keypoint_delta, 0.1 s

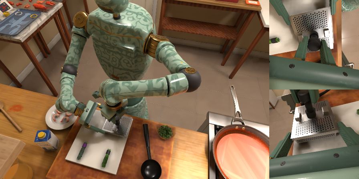R -130 739 370, 89 38 -25, -26 0 -96, 103. L -77 682 356, 0 100 0, 65 0 76, 28. Base. Camera 1740, 1 79 61, 100 -1 0

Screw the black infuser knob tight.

R500500500497501490503501509 L500499500488501472511501530 B500500500
